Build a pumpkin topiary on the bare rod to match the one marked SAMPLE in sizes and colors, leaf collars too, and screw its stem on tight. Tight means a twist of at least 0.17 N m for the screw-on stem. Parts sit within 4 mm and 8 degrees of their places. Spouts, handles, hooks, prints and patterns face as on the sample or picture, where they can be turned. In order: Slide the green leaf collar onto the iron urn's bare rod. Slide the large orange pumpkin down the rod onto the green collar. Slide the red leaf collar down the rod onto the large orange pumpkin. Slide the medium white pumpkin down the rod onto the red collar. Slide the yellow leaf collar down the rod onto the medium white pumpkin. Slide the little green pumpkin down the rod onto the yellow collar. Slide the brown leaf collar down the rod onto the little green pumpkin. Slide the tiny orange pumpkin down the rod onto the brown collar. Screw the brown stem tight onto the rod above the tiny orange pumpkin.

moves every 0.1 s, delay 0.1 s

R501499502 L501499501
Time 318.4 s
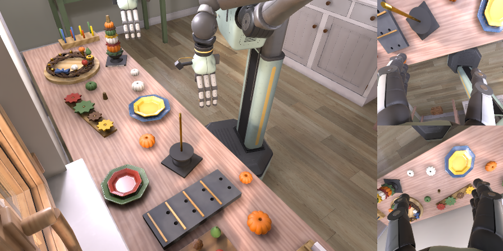C543 R439622528501600499522499403126t500425645i523574647m500574647r477574647e490553589 L510644449500600500478500597126t500576645i523426647m500426647r477426647e584554450

B501503503
B502511512
B503522524
B504533536
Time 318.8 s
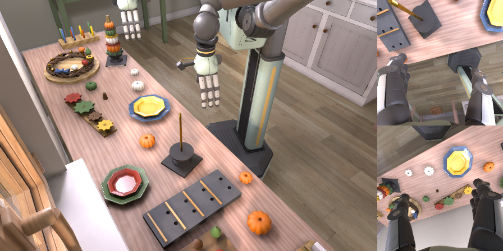C543 R440622523501600499525499403126t500425645i523574647m500574647r477574647e490553586 L513643446500600500476500597126t500576645i523426647m500426647r477426647e586554448

B505542546
B506549554
B507554560
B507557563
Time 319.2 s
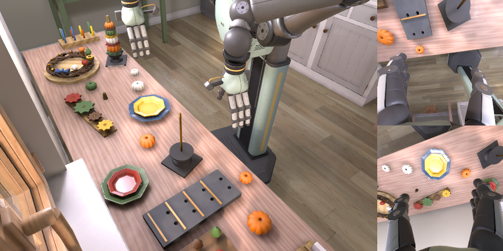C543 R452622484501600499539499408126t500425645i523574647m500574647r477574647e491553558 L535644419500600500462500592126t500576645i523426647m500426647r477426647e605554434

B506557563
B506556562
B506553559
R501499503 B505547552
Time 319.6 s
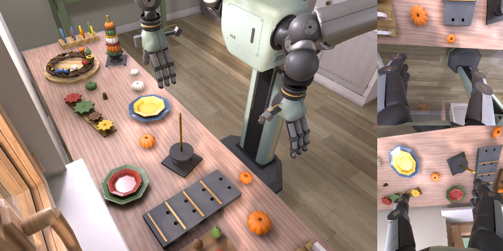C543 R475622439501600500555500417126t500425645i523574647m500574647r477574647e500553518 L569644390500600500445499583126t500576645i523426647m500426647r477426647e635554419

B505540544
B504531534
B503520522
B501509511
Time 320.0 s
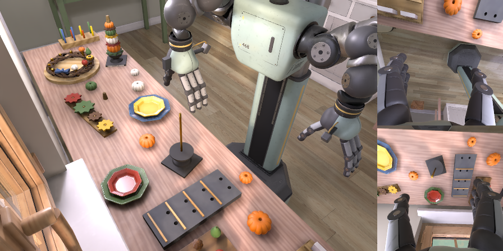C543 R495622412501600500565500424126t500425645i523574647m500574647r477574647e510553492 L594644375499600501435499576126t500576645i523426647m500426647r477426647e658554411

hold
hold
hold
hold
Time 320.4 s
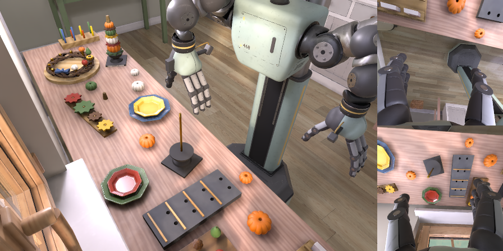C543 R495622411501600500566499425126t500425645i523574647m500574647r477574647e511553489 L595644375500600500434500575126t500576645i523426647m500426647r477426647e661554410

hold
hold
hold
hold
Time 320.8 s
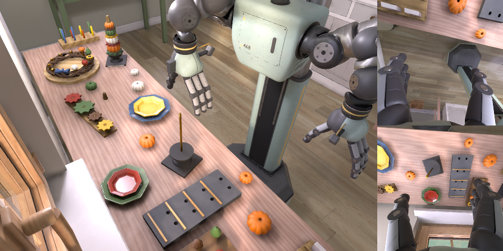C543 R496622410501600500566500425126t500425645i523574647m500574647r477574647e512553488 L596644374500600500434499575126t500576645i523426647m500426647r477426647e661554410

hold
hold
hold
L501499500500498501500
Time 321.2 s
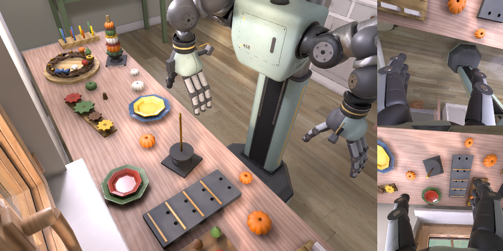C543 R496622410501600500566499425126t500425645i523574647m500574647r477574647e512553488 L596644374500600500434500575126t500576645i523426647m500426647r477426647e661554410

L502499499500495502500
L504500497500492503500
L505501496501489504500
L505501494501486505500
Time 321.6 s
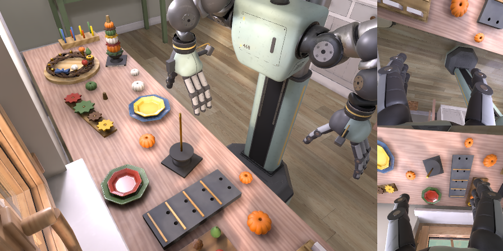C543 R496622410501600500566499425126t500425645i523574647m500574647r477574647e512553488 L597644373496600501428497569126t500576645i523426647m500426647r477426647e663556410

L505502493501483506500
L505504492502481507500
L506505492504480508500
L505507492505478509500
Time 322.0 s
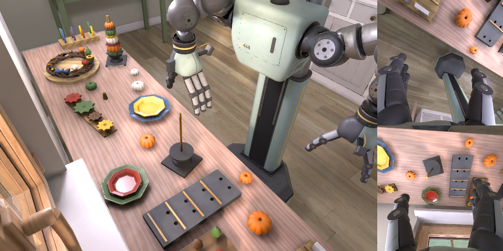C543 R496622410501600500566499425126t500425645i523574647m500574647r477574647e512553488 L599646369486599502413487548126t500576645i523426647m500426647r477426647e670563410

L503509492505477509500
L501511492507476509500e515527496
L498513492508475509500e513531494
L495515492510475509500e511534492
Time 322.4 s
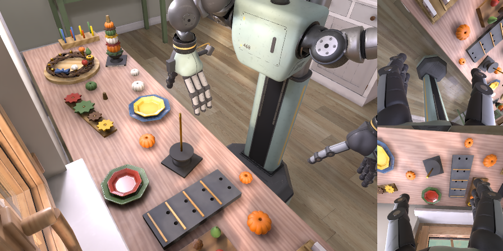C543 R496622410501600500566499425126t500425645i523574647m500574647r477574647e512553488 L600650365471596504405471513126t500576645i523426647m500426647r477426647e678573410

L491516493511476508500e508534490
L488517494512477508500e504534488
L484518495513477507500e502534487
L481517496514478506500e498534485
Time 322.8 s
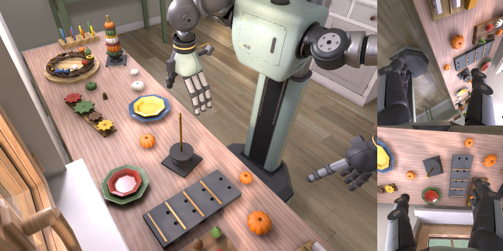C543 R496622410501600500566499425126t500425645i523574647m500574647r477574647e512553488 L595658361458590508412461473126t500576645i523426647m500426647r477426647e682588407

L477516497514479505500e494532484
L474514497514481504500e491527483
L473513498514482503500e486525482
L472512499513483501500e485523481
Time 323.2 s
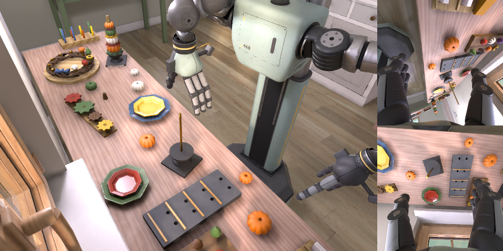C543 R496622410501600500566499425126t500425645i523574647m500574647r477574647e512553488 L584665360448585513428465440126t500576645i523426647m500426647r477426647e680601400

L472509499512485500500e484517481
L472508499512486500500e481513482
L472506499511487499500
L474504499509488498500
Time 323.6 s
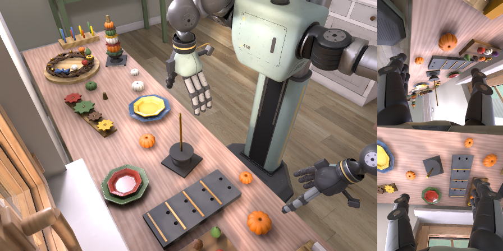C543 R496622410501600500566499425126t500425645i523574647m500574647r477574647e512553488 L572670359445582517444479420126t500576645i523426647m500426647r477426647e673609393

L477502499508488497500
L479501498507489497500
L482500498506491497500e483501489
L484499498505492497500e485497490
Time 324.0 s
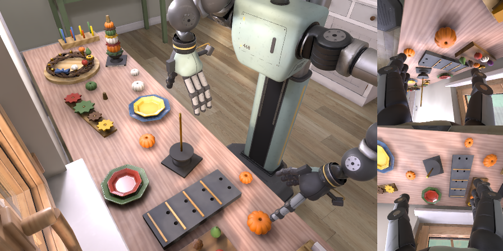C543 R496622410501600500566499425126t500425645i523574647m500574647r477574647e512553488 L562671357446582518458492410126t500576645i523426647m500426647r477426647e665611387

Re502501497 L486497498503492497500e486494492
L489497499502494498500e490495494
L492497499502495498500e491496495
L495499499502496498500
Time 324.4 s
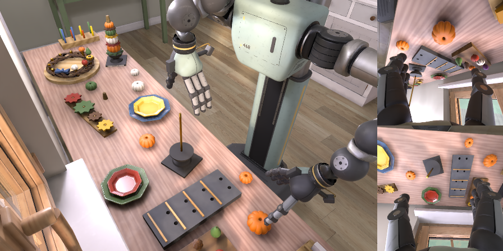C543 R496622410501600500566499425126t500425645i523574647m500574647r477574647e511552488 L556671356447583517467498406126t500576645i523426647m500426647r477426647e659609383

L496498499501497499500
hold
hold
L500499502
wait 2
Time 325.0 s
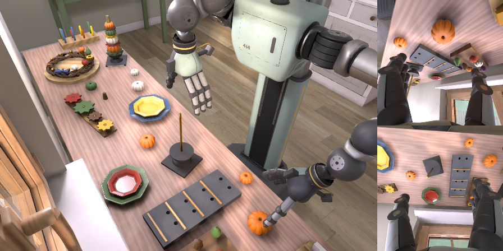C543 R496622410501600500566499425126t500425645i523574647m500574647r477574647e512553488 L555670355448584516471500404126t500576645i523426647m500426647r477426647e657609382

L500498503
hold
hold
hold
Ri500503499r500503499
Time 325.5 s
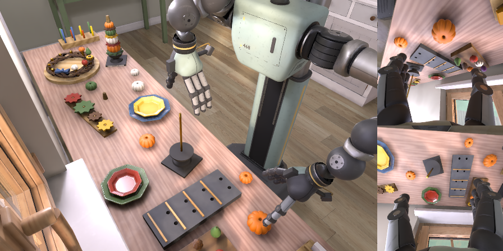C543 R496622410501600500566499425126t500425645i523574647m500574647r477574647e512553488 L555670356448584516471500404126t500576645i523426647m500426647r477426647e658609382

Ri500512495r500512495
Ri500518491r500518491
Ri500518490r500518490
Ri500518487r500518487
Ri500513490r500513490
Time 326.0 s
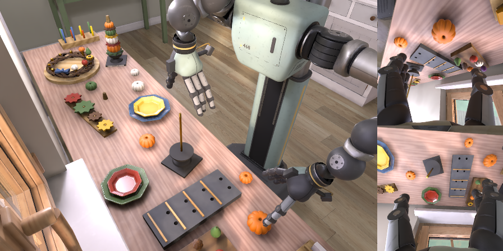C543 R496622410501600500566499425126t500425645i523590639m500574647r477590639e512553488 L555670356448584516471500404126t500576645i523426647m500426647r477426647e658609382

hold
Ri500504496r500504496
Rt500501500i500502498r500502498
R497502505499499500500t500504500m500496500
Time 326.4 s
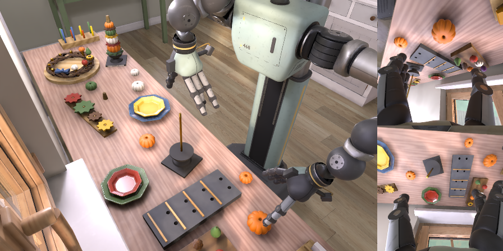C543 R496622410501600500566499425126t500424645i523601630m500574647r477601630e512553488 L555670356448584516470500404126t500576645i523426647m500426647r477426647e658609382

R491505509499498501500t500508500m500493500
R482509516498496501500t500510500m500490500
R475513521497495501500t500502501m500496501
R467518527495493502500t500497500m500501500e460498532
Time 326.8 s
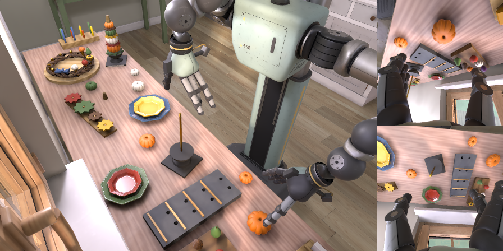C543 R492624413500600498568499427117t500432645i523602630m500566647r477602630e505552493 L555670356448584516470500404126t500576645i523426647m500426647r477426647e658609382

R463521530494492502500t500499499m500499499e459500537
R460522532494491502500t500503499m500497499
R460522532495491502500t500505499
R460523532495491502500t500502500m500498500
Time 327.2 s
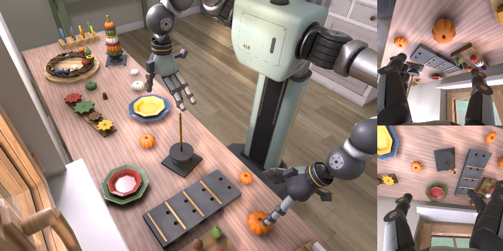C543 R476633425498600490576495435115t500432645i523602630m500564647r477602630e487552509 L555670356448584516470500404126t500576645i523426647m500426647r477426647e658609382

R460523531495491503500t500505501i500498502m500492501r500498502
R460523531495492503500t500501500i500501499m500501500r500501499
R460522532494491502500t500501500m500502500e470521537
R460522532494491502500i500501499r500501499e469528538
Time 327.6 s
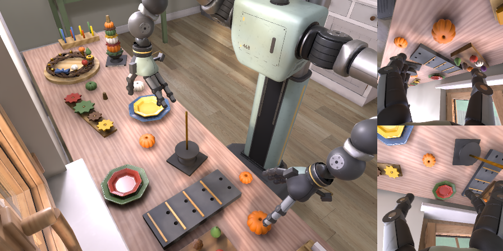C543 R459644438496598482584494446106t500436645i523602630m500559647r477602630e474556526 L555670356448584516470500404126t500576645i523426647m500426647r477426647e658609382

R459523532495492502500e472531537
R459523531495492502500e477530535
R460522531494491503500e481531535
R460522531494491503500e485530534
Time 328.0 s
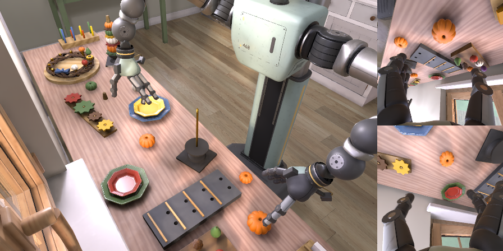C543 R441654451496596474590492458110t500435645i523603629m500563647r477603629e462569543 L555670356448584516470500404126t500576645i523426647m500426647r477426647e658609382

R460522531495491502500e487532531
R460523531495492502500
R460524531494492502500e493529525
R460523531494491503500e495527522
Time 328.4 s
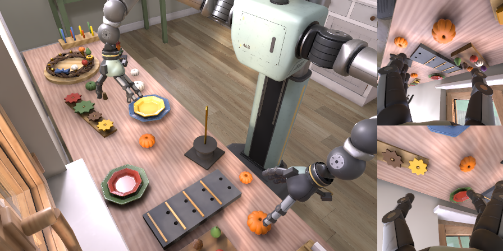C543 R424664464496594465595493471110t500435645i523603629m500563647r477603629e457582557 L555670356448584516471500404126t500576645i523426647m500426647r477426647e658608382

R460523531494491503500
R460522530495492503500e497522512
R460523530495492502500e496523504
R460523530494491502500e496520499
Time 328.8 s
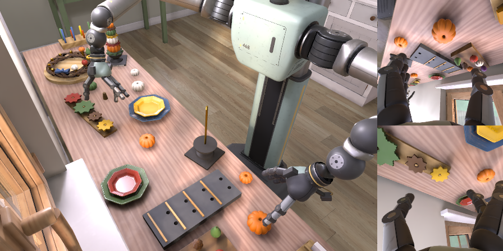C543 R406674477498590457599495484110t500435645i523603629m500563647r477603629e455592566 L555670356448584516471500404126t500576645i523426647m500426647r477426647e658609382

R460523530494491502500e496515492
R462521528495492503500e495517486
R465519526495493503500e494522482
R471516522495495502500
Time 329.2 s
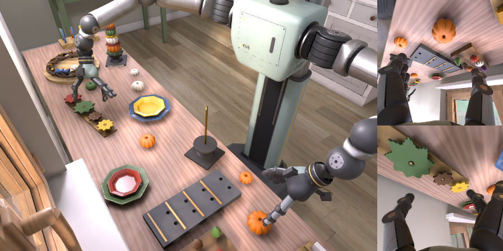C543 R388684490501587450600497497110t500435645i523603629m500563647r477603629e453600564 L555670356448584516471500404126t500576645i523426647m500426647r477426647e658609382

R478513517497496502500
R486508510498497502500
R492504506
R497501504
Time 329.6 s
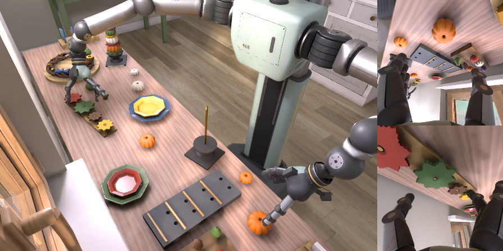C543 R378690498503584446600500505110t500435645i523603629m500563647r477603629e452607556 L555670356448584516471500404126t500576645i523426647m500426647r477426647e658609382

R500499502500500500500
hold
hold
hold
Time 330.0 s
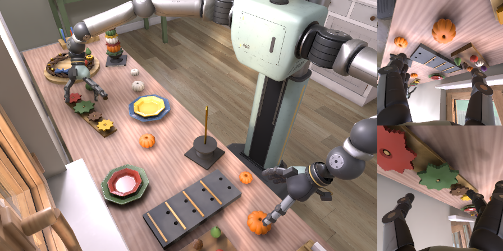C543 R377691499503584446600500505110t500435645i523603629m500563647r477603629e452608555 L555670356448584516471500404126t500576645i523426647m500426647r477426647e658609382

hold
hold
hold
R502498501
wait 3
R501504501
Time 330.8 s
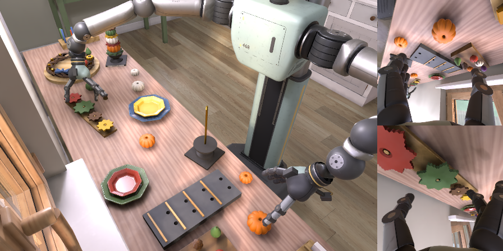C543 R377691499503584446600500505110t500435645i523603629m500563647r477603629e452608555 L555670356448584516470500404126t500576645i523426647m500426647r477426647e658609382

R501509501
R500514501
R500516501
R500514501
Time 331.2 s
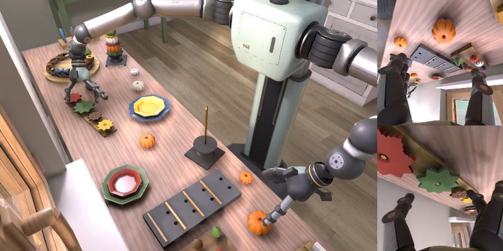C543 R377694499503584446600500505110t500435645i523603629m500563647r477603629e452610554 L555670356448584516471500404126t500576645i523426647m500426647r477426647e658609382

R500511501
R501506500
R501504501
R501501501
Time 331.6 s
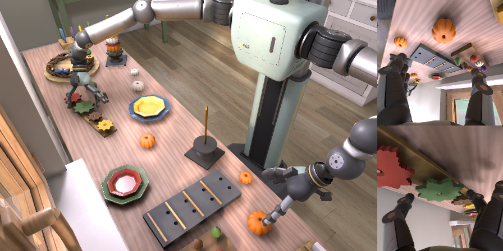C543 R377700499503584446600500505110t500435645i523603629m500563647r477603629e451614553 L555670356448584516470500404126t500576645i523426647m500426647r477426647e658609382

hold
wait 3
Li500498499r500498499
Li500491496r500491496
Li500483491r500483491
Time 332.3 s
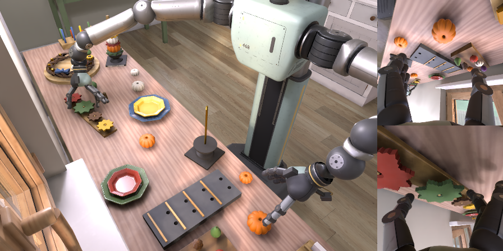C543 R377700499503584446600500505110t500435645i523603629m500563647r477603629e451614552 L555670356448584516471500404126t500576645i523426646m500426647r477426646e658609382

Li500481489r500481489
Li500480487r500480487
Li500486490r500486490
hold
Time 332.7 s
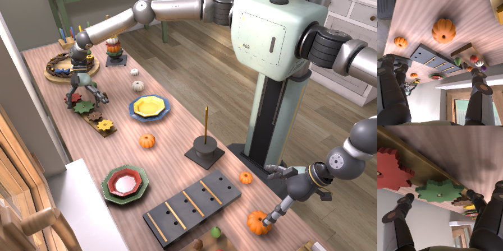C543 R377700499503584446600500505110t500435645i523603629m500563647r477603629e452614552 L555670356448584516470500404126t500576645i523406636m500426647r477406636e658609382

hold
Li500498498r500498498
Rt500504500m500497500 L500502501t500496500m500504500
Rt500508500m500494500 L500508501t500493500m500507500
Rt500511500m500491500 L499516501t500490500m500510500
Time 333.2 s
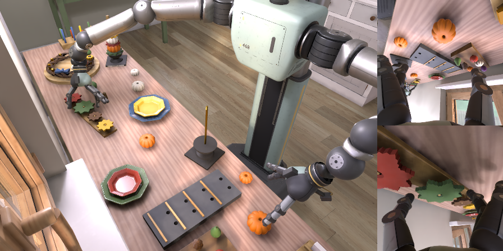C543 R377700499503584446600500505109t500436645i523603629m500562647r477603629e451614552 L555670356448584516470500404126t500575645i523400631m500427647r477400631e658609382

Rt500510500m500489500 L498524501t500490500m500510500
Rm500489500 L498530501t500491500m500510500
Rt500505500m500490500 L498531501t500492500m500511500
Rt500505500m500496500 L498527501t500494500m500504500
